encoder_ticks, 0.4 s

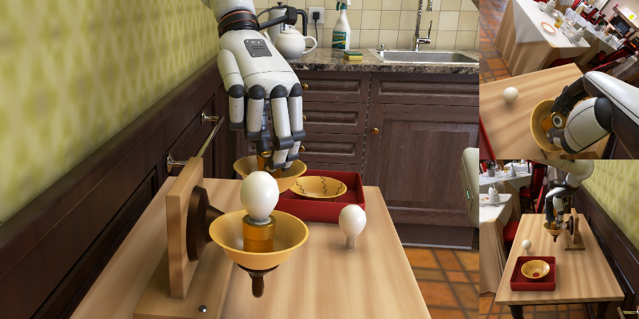R joints -30 37 70 5 101 -140, 521 407 166, 0 -1 -100, -65 76 0, 30, tips 22 40 176, 34 90 178, 9 92 177, -14 61 80, -31 59 72. Torso joints 456. Camera 332 1119 413, 30 -90 -33, -95 -32 1
1711,2467,2839,2106,3194,458,30,22,40,176,34,90,178,9,92,177,-14,61,80,-31,59,72,456

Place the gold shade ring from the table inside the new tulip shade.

1709,2287,3116,2323,2744,924,15,24,62,170,32,80,175,9,81,173,-15,62,79,-30,59,72,456
